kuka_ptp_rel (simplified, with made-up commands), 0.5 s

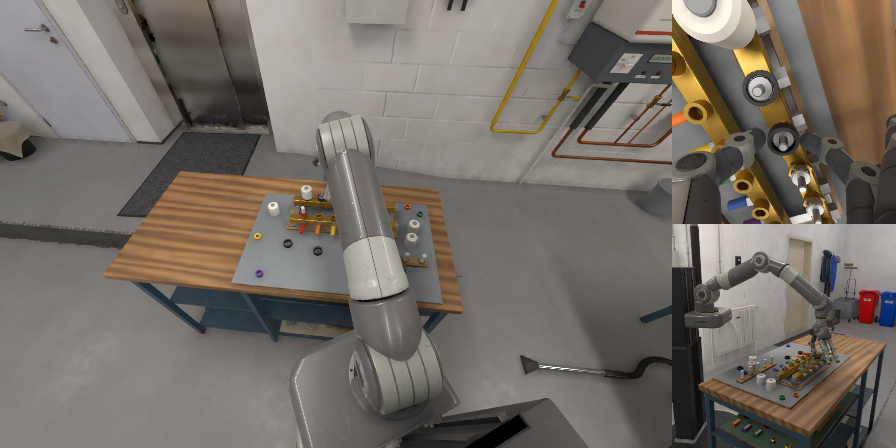R joints 7 56 -13 70 -5 65 13, 723 -169 101, 0 1 -100, 60 -80 0, 39, tips 0 -33 176, 30 114 166, 0 29 178, -30 115 164. Torso joints 837. Base. Head -22 51. Camera 11 127 861, 58 -24 -77, -38 -92 0

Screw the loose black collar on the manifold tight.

PTP_REL {A1 7.70, A2 -0.70, A3 13.39, A4 0.26, A5 -12.92, A6 -1.24, A7 -51.94}
GRIP(31.1)
SET_thumb({thumb_x 0.0, thumb_y 4.7, thumb_z 0.0})
SET_index({index_x 0.0, index_y 9.3, index_z -8.2})
SET_middle({middle_x 0.0, middle_y -4.9, middle_z -0.4})
SET_ring({ring_x 0.0, ring_y 8.8, ring_z -6.6})
